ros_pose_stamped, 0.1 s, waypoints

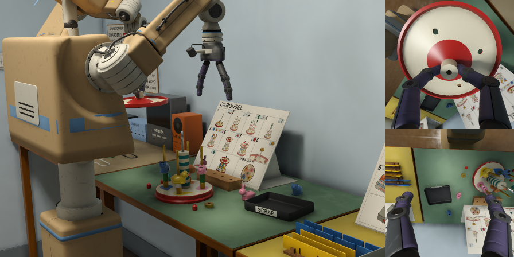R 389 -128 1160, 0 0 -100, 0 100 0, 126, tips 0 -74 146, 0 74 147. L 384 318 1126, 0 0 -100, 76 66 0, 22, tips 0 18 146, 0 -20 146. Base. Camera -537 -1409 1356, 54 82 -18, 83 -56 -3
right_pose: {position: {x: 0.3894, y: -0.1280, z: 1.1597}, orientation: {x: 0.000, y: -1.000, z: 0.001, w: 0.001}}
right_gripper: {position: 0.1261}
right_thumb: {thumb_x: 0.0000, thumb_y: -0.0744, thumb_z: 0.1461}
right_index: {index_x: 0.0000, index_y: 0.0737, index_z: 0.1467}
left_pose: {position: {x: 0.3836, y: 0.3177, z: 1.1258}, orientation: {x: 0.415, y: 0.910, z: 0.000, w: 0.000}}
left_gripper: {position: 0.0217}
left_thumb: {thumb_x: 0.0000, thumb_y: 0.0185, thumb_z: 0.1456}
left_index: {index_x: 0.0000, index_y: -0.0198, index_z: 0.1460}
base: {forward: 0.0000, left: 0.0000, turn_left: 0.000}

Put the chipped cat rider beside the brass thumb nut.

right_pose: {position: {x: 0.3891, y: -0.1281, z: 1.1598}, orientation: {x: 0.000, y: -1.000, z: 0.001, w: 0.000}}
left_pose: {position: {x: 0.3835, y: 0.3172, z: 1.1262}, orientation: {x: 0.412, y: 0.911, z: 0.000, w: 0.000}}
left_gripper: {position: 0.0068}
left_thumb: {thumb_x: 0.0000, thumb_y: -0.0030, thumb_z: 0.1359}
left_index: {index_x: 0.0000, index_y: 0.0110, index_z: 0.1312}
base: {forward: 0.0095, left: 0.0001, turn_left: 0.365}
